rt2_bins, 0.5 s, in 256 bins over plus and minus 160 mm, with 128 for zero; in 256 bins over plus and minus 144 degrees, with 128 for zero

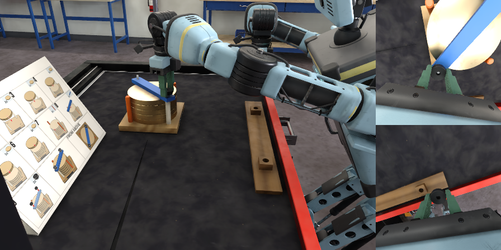R 358 -123 124, 0 -1 -100, -5 -100 1, 35. L 644 95 145, 0 0 -100, -27 -96 0, 33. Base. Camera 409 950 528, 17 -85 -50, -98 -19 -1

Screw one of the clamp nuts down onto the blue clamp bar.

0 128 128 128 128 128 128 255 128 128 130 128 128 128 124 128 128 128
